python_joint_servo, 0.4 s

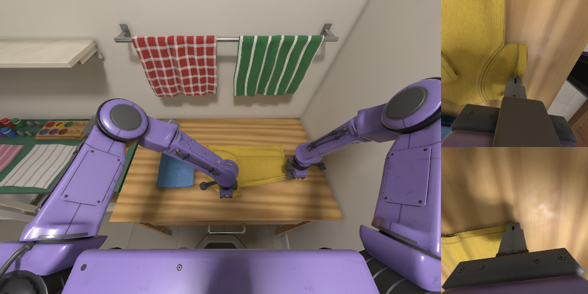R joints 122 21 -1 105 -29 -21 -71, 438 -335 816, 0 0 -100, -100 -1 0, 3. L joints 103 -1 46 103 -71 -52 22, 356 -21 818, 0 -1 -100, -100 -2 0, 2. Torso joints 802. Base. Head 0 55. Camera 122 0 1508, 58 0 -81, 0 -100 0
right.servo_j([2.128, 0.360, -0.024, 1.841, -0.505, -0.359, -1.243])
right.gripper.move(0.003)
left.servo_j([1.800, -0.023, 0.806, 1.804, -1.242, -0.899, 0.379])
left.gripper.move(0.002)
torso.move(0.802)
base.move(0.000, 0.000, 0.000)
head.move(0.001, 0.951)

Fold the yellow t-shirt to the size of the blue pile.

right.servo_j([2.147, 0.389, 0.013, 1.790, -0.432, -0.546, -1.232])
right.gripper.move(0.002)
left.servo_j([1.875, 0.040, 0.869, 1.819, -1.118, -0.984, 0.300])
head.move(0.003, 0.950)
